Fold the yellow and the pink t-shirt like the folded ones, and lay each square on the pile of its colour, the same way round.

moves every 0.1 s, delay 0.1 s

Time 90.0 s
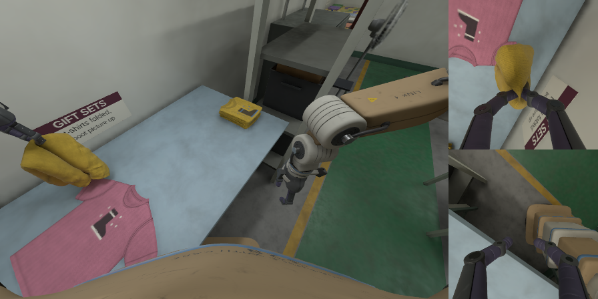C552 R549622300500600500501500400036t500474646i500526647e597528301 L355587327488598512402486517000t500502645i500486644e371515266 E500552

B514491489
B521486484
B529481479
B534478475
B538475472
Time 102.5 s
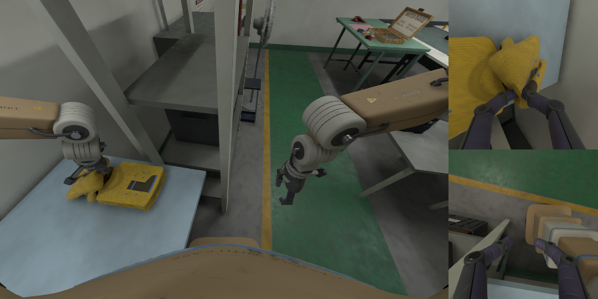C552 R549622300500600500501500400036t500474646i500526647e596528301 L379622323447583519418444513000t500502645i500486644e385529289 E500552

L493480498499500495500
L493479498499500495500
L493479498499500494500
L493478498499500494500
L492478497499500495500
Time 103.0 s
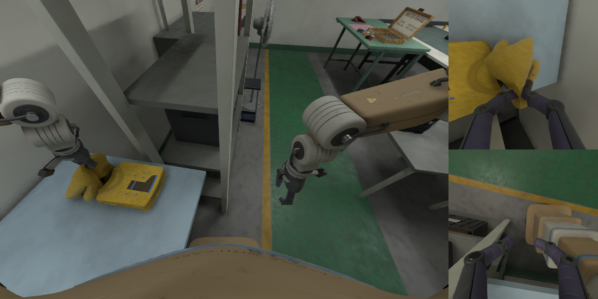C552 R549622300500600500501500400036t500474646i500526647e596528301 L375612322456588518413454515000t500502645i500486644e376524278 E500552

L492478496499500495500
L492478496499499494500
L492477495499499494500e492492483
L491477494499500494500e493491483
L491476494499500494500e495490485
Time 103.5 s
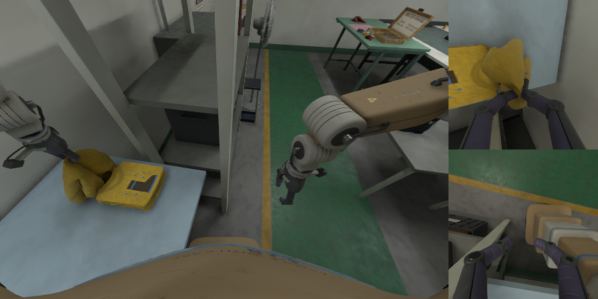C552 R549622300500600500501500400036t500474646i500526647e596528301 L370601321466593516408464515000t500502645i500486644e370520268 E500552

L491476493499500494500e497489487
L491476493499500495500e498487487
L492477493499500495500e500487489
L495485495e501491494
hold
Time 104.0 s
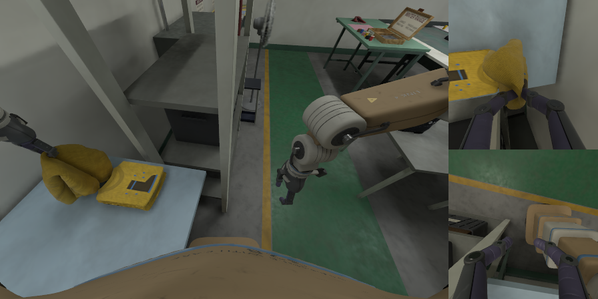C552 R549622300500600500501500400036t500474646i500526647e596528301 L365589318476596515405474516000t500502645i500486644e367514258 E500552

hold
L501498499
hold
hold
B496501504
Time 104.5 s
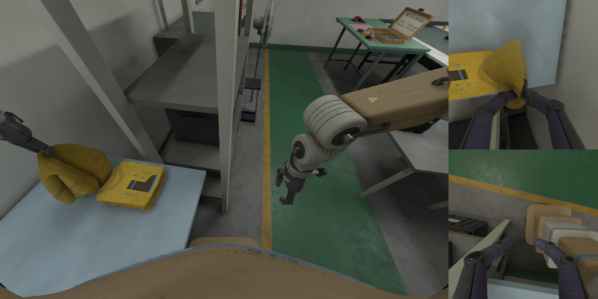C552 R549622300500600500501500400036t500474646i500526647e596528301 L365589318476596514405474516000t500502645i500486644e368513258 E500552

B486505515
L501498497 B472509530
B459512544
L499498494501500499500 B448514555
B443515560
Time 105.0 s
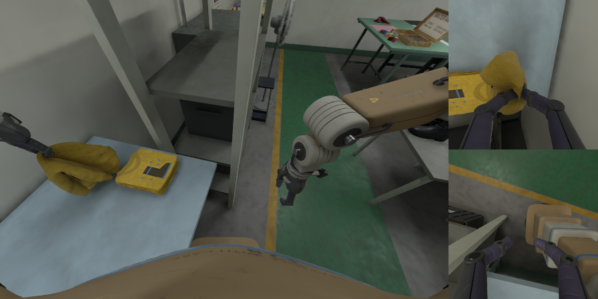C552 R549622299500600500501500400036t500474646i500526647e598527300 L365589316476596514405474516000t500502645i500486644e368514261 E500552

B442516561
B447515556
B454513549
B466510536
B479506523
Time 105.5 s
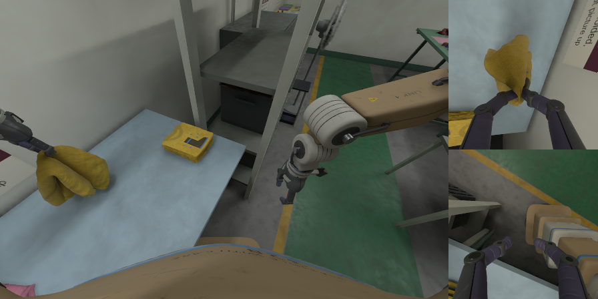C552 R550622301500600500501500400036t500474646i500526647e599528303 L366589318477596515405474516000t500502645i500486644e369514263 E500552

hold
hold
hold
hold
hold
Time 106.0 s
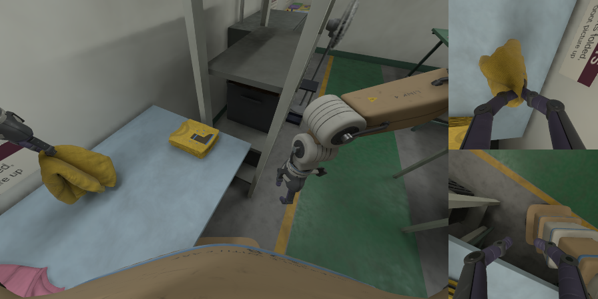C552 R549622300500600500501500400036t500474646i500526647e596528300 L365589318476596514405474516000t500502645i500486644e367514258 E500552

hold
hold
hold
hold
hold
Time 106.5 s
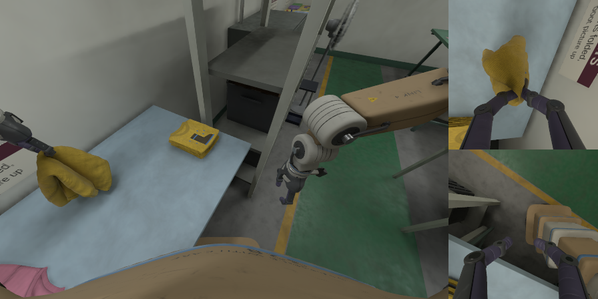C552 R549622300500600500501500400036t500474646i500526647e596528301 L365589318476596514405474516000t500502645i500486644e367514258 E500552

hold
hold
hold
hold
hold
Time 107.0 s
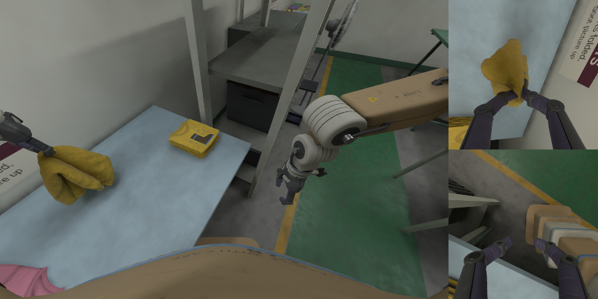C552 R549622300500600500501500400036t500474646i500526647e596528301 L365589318477596515405474516000t500502645i500486644e367514258 E500552

hold
hold
hold
hold
hold
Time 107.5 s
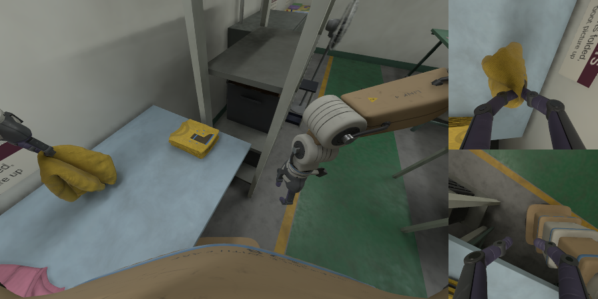C552 R549622300500600500501500400036t500474646i500526647e596528301 L365589318477596515405474516000t500502645i500486644e367514258 E500552

hold
hold
hold
hold
hold
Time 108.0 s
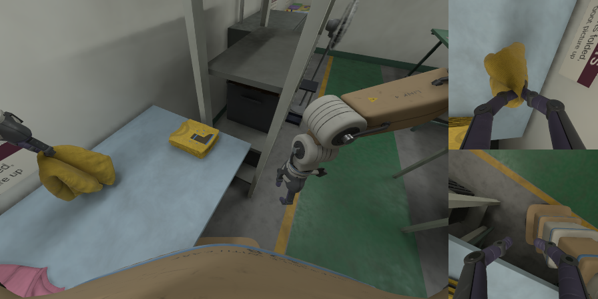C552 R549622300500600500501500400036t500474646i500526647e596528301 L365589318477596515405474516000t500502645i500486644e367514258 E500552

hold
hold
hold
hold
hold
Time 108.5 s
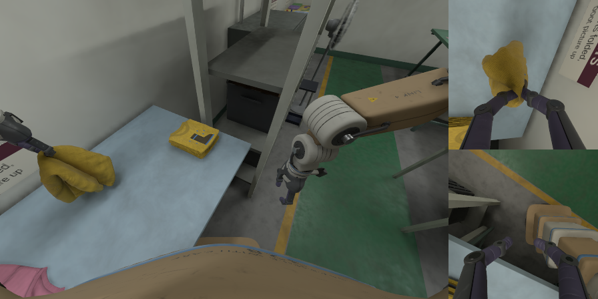C552 R549622300500600500501500400036t500474646i500526647e596528301 L365589318477596515405474516000t500502645i500486644e367514258 E500552

hold
hold
hold
hold
hold
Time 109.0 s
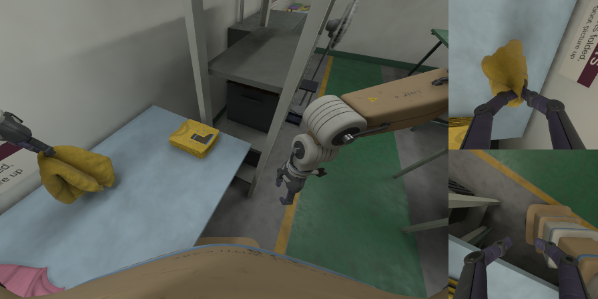C552 R549622300500600500501500400036t500474646i500526647e596528301 L365589318477596515405474516000t500502645i500486644e367514258 E500552

hold
hold
hold
hold
hold
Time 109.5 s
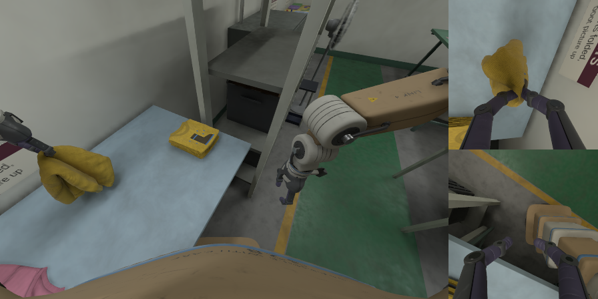C552 R549622300500600500501500400036t500474646i500526647e596528301 L365589318477596515405474516000t500502645i500486644e367514258 E500552

hold
hold
hold
hold
hold
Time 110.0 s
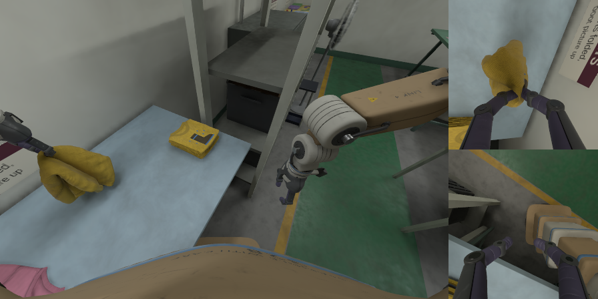C552 R549622300500600500501500400036t500474646i500526647e596528301 L365589318477596515405474516000t500502645i500486644e367514258 E500552

hold
hold
hold
hold
hold
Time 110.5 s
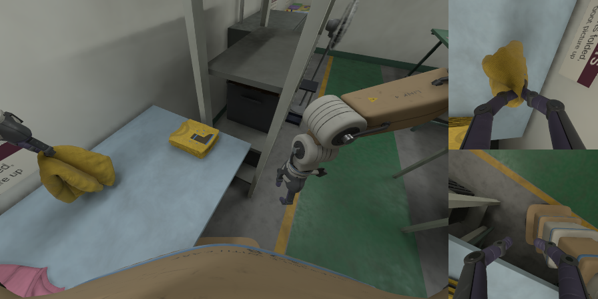C552 R549622300500600500501500400036t500474646i500526647e596528301 L365589318477596515405474516000t500502645i500486644e367514258 E500552

hold
hold
hold
hold
hold
L503498516501503501500
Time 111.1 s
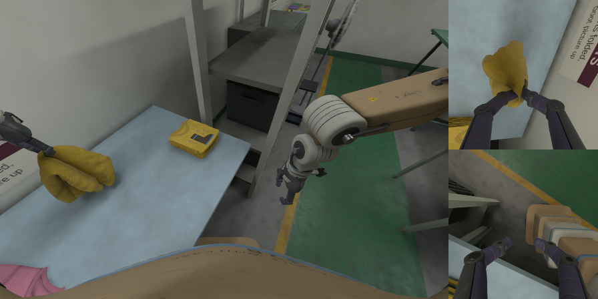C552 R549622300500600500501500400036t500474646i500526647e596528301 L365589318477596515405474516000t500502645i500486644e367514258 E500552

L504499532501506502500
L506499537501507503500
L507499534501507503500
L507500531502508503500
L507500528502508503500
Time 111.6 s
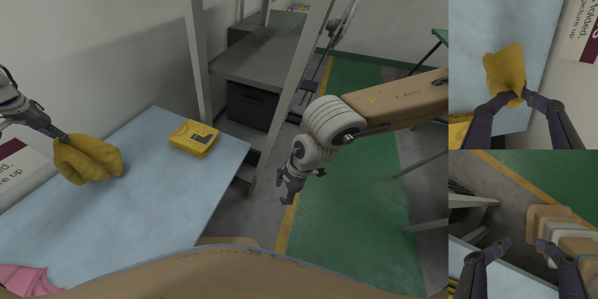C552 R549622300500600500501500400036t500474646i500526647e596528301 L367590334475595518408471525000t500502645i500486644e374511269 E500552

L508501525502508503500
L508501521502507503500
L508502517501507503500
L508502515501507503500
L507502512502508503500e505507509
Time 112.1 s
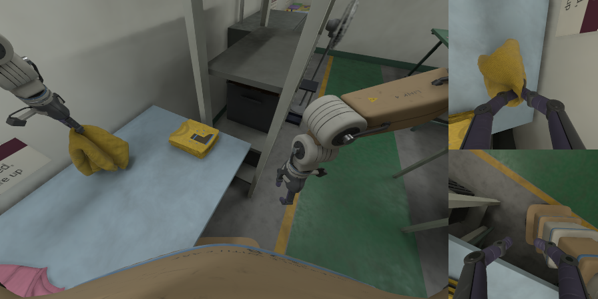C552 R549622300500600500501500400036t500474646i500526647e596527301 L371592346473593523414465537000t500502645i500486644e381511278 E500552

L507503510502507502500e502509507
L507505506501504501500e503509508
L509507503e504508508
L512508500
L513508497
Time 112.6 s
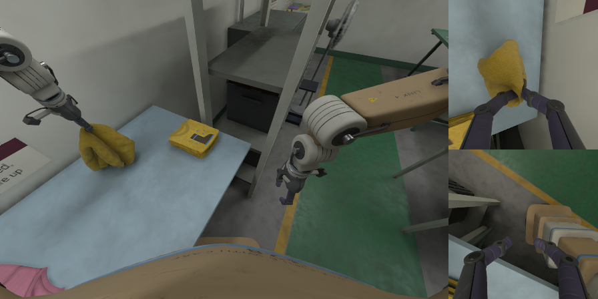C552 R549622300500600500501500400036t500474646i500526647e596527301 L374595351472592527418463544000t500502645i500486644e382515282 E500552

L515506494501500501500
L517506491501500502500
L520504488501500502500
L522503487501500502500
L524503486501500502500
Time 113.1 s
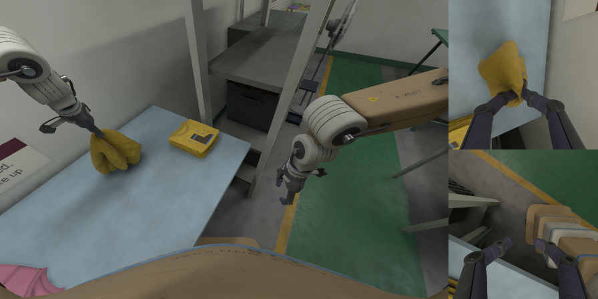C552 R549622300500600500501500400036t500474646i500526647e596527301 L383599347470591528419460543000t500502645i500486644e383516283 E500552

L526503485501500502500
L526503486501500502500
L526505486501500502500e513496510
L525508486501500502500e516496512
L524509486501500503500
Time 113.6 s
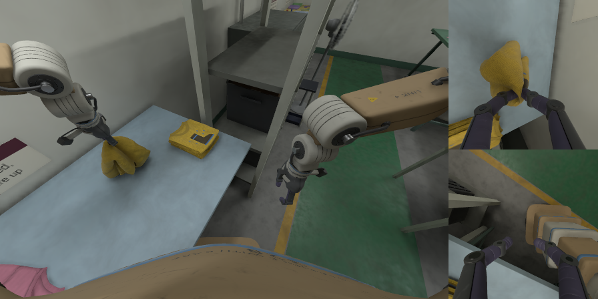C552 R549622300500600500501500400036t500474646i500526647e596527301 L397603340466589531421455542000t500502645i500486644e388515287 E500552

L525512486501500504500
L525515486501500504500
L525517486502500503500e528507519
L525518486502500503500e534504519
L524518486502500503500e537508519
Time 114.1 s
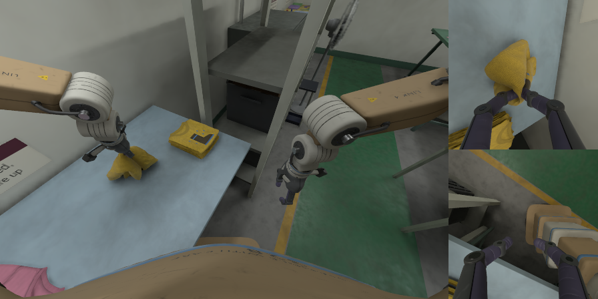C552 R549622300500600500501500400036t500474646i500526647e596527301 L408611334461586533424449540000t500502645i500486644e398517294 E500552

L524518486501500504500e537512518
L523519486501500503500e539515516
L522519487501500502500e538517513
L522520487502500502500e541514510
L522521487502500502500e542517508
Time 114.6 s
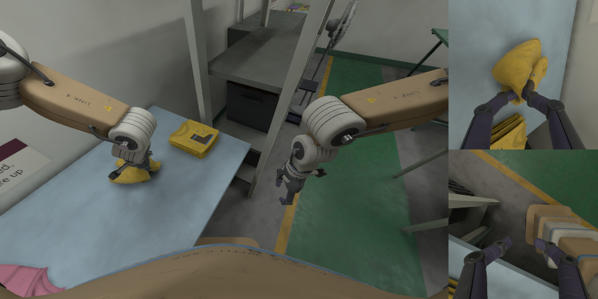C552 R549622300500600500501500400036t500474646i500526647e596528301 L420622328456582535427444539000t500502645i500486644e417523303 E500552

L522521487501500503500
L521520488501500503500
L520520488501500502500e536523501
L519518488502500502500e538516497
L518516489
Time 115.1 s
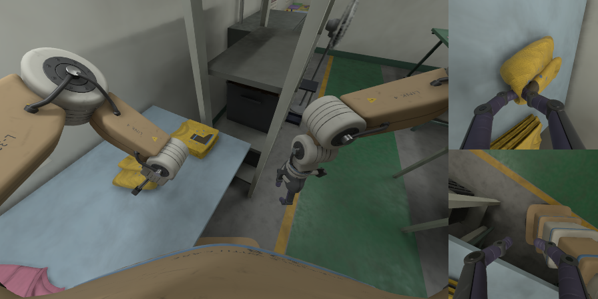C552 R549622300500600500501500400036t500474646i500526647e596528301 L431633322452579538430439537000t500502645i500486644e438533305 E500552

L517514489
L516513490
L515513491
L515512491
L515511490
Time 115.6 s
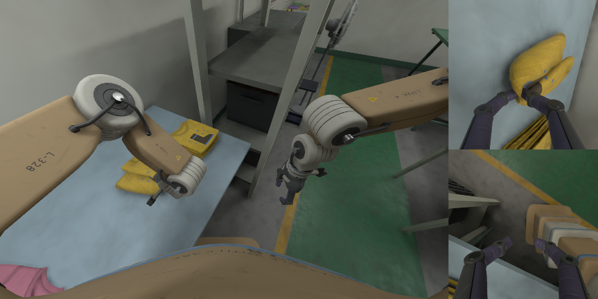C552 R549622300500600500501500400036t500474646i500526647e596527301 L440641317451578538430438537000t500502645i500486644e450541303 E500552

L514509491
L512508492
L507505494
hold
hold
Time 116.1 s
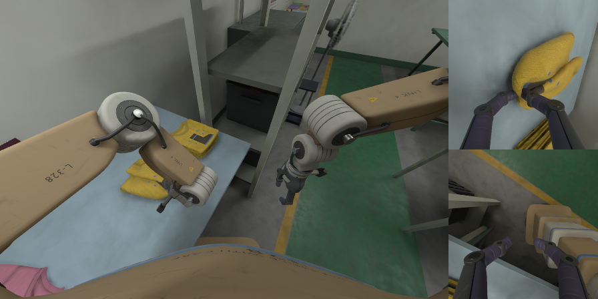C552 R549622300500600500501500400036t500474646i500526647e595527301 L446645314451578538430438537000t500502645i500486644e456547301 E500552

hold
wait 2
L498499499
L497499499
hold
hold
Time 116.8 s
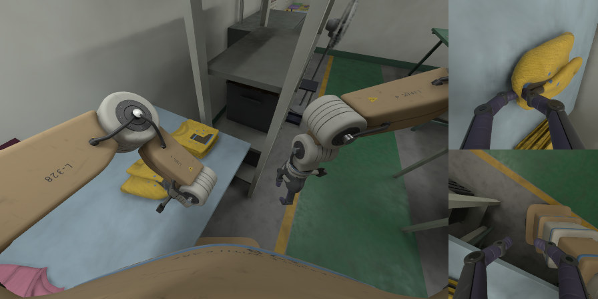C552 R549622300500600500501500400036t500474646i500526647e595527301 L446646314451578538430439537000t500502645i500486644e456547301 E500552

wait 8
L500499498499500499500
L501498498498500497500t500485490i500525488
L502498498498500496500t500504498i500508497
L502498498498500495500t500521501i500491502
L502497498498500495500t500523501i500486502
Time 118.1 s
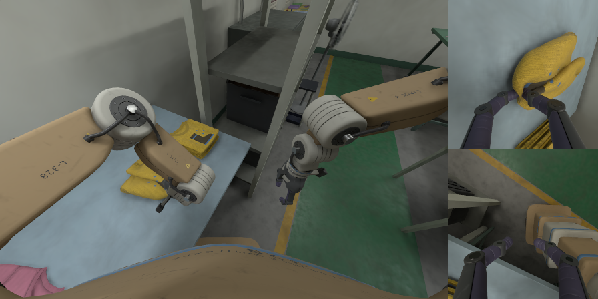C552 R549622300500600500501500400036t500474646i500526647e596527301 L446645313454581536428442538001t500504645i500487644e454546302 E500552

L502496497498500496500t500520501i500485503
L502496497498500496500t500507500i500493501
L502496498498500496500
L502496498498500495500
L502496497497501495500t500499500
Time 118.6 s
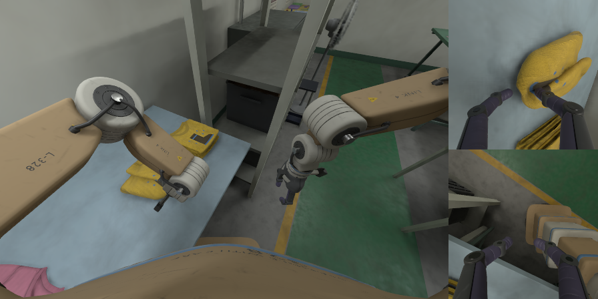C552 R549622300500600500501500400036t500474646i500526647e596527301 L448644312460586533424449540037t500528646i500474647e449542303 E500552

L502493497496503494500
L503491496495506492500
L503488496495508492500
L503485497494508492500
L503484497494508491500e460487501
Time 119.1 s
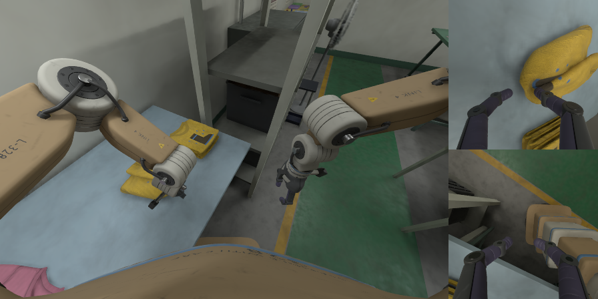C552 R549622300500600500501500400036t500474646i500526647e596527301 L450640311475592529422463551036t500527646i500474647e436533306 E500552

L502485498494508492500e456493499
L501485498495510495500e467494498
L500485499495513497500e478490497
L501486499495515499500
L501486499495516500500
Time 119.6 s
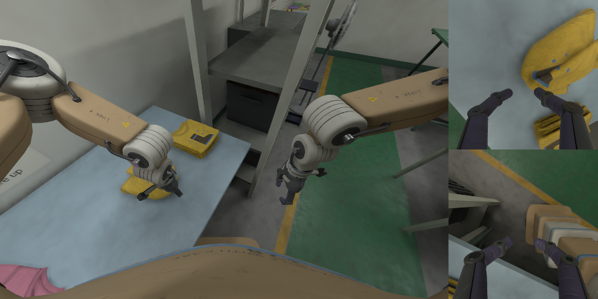C552 R549622300500600500501500400036t500474646i500526647e596528301 L452634310488597523429476566036t500527646i500474647e423530305 E500552

L501486500495515500500
L500487500495514500500
L500487500495515499500
L500486500495515499500
L500486500495515500500
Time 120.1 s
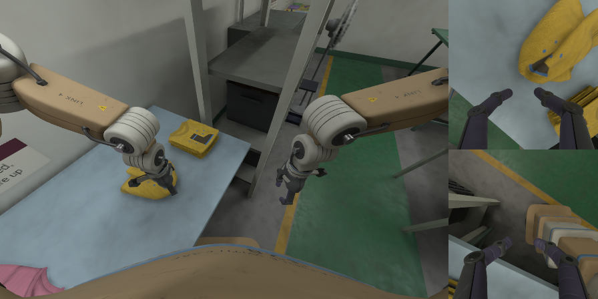C552 R549622300500600500501500400036t500474646i500526647e596527301 L452627310495599516451483585036t500527646i500474647e415523303 E500552

L501487501495515500500
L502487501495514499500
L501486501495514499500
L501486501495515500500
L501486501496515500500
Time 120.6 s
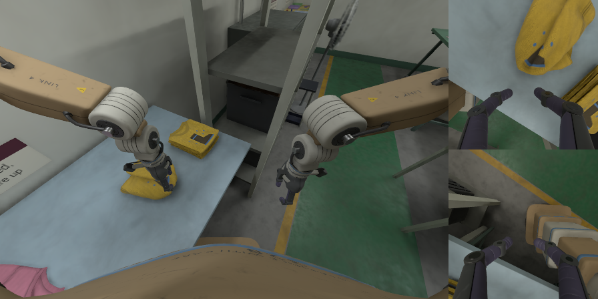C552 R549622300500600500501500400036t500474646i500526647e596527301 L453620311499600508476492597036t500527646i500474647e411518300 E500552

L501487501496515500500
L501488501495514500500e502491498
L501492501497508500500e502494499
L500496499499503500500e500496499
hold
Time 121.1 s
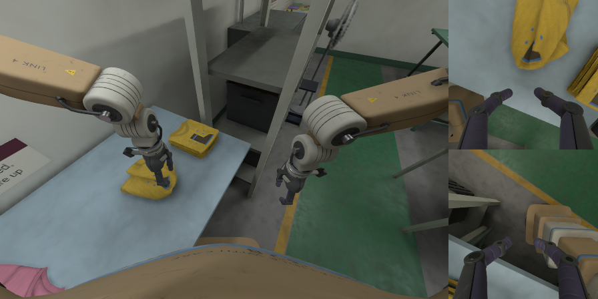C552 R549622300500600500501500400036t500474646i500526647e596528301 L454615312500600500500500600036t500527646i500474647e411514299 E500552

hold
hold
hold
L501499499
L501500499
hold
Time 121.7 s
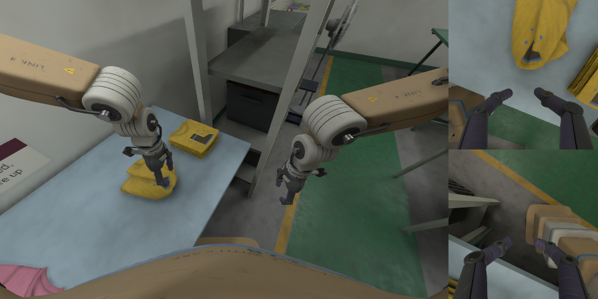C552 R549622300500600500501500400036t500474646i500526647e596527301 L454614312500600500500500600036t500527646i500474647e411513299 E500552

hold
hold
B500500503
B500500510
B500499521
B501498532
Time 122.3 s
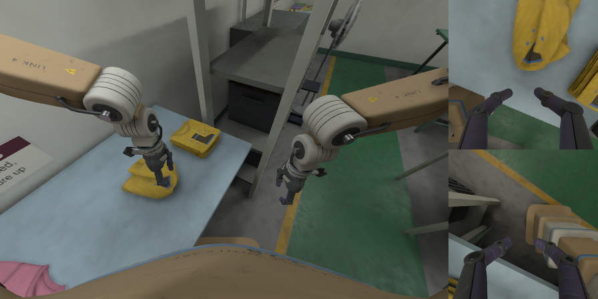C552 R549622300500600500501500400036t500474646i500526647e596527300 L454615312500600500500500600036t500527646i500474647e411514300 E500552

B501498542
B501498552
B501497561
B502497568
B502497574
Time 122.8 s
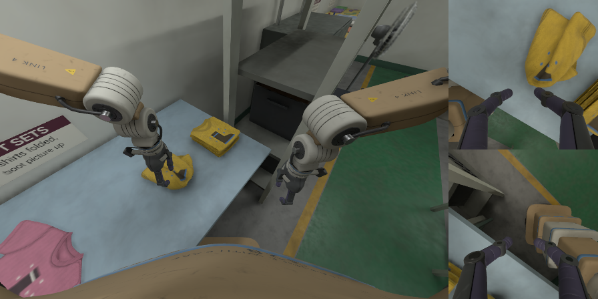C552 R549622300500600500501500400036t500474646i500526647e597527298 L454615312500600500500500600036t500527646i500474647e413514301 E500552

B501497577
B501497580
B502497580
B502496579
B502496578
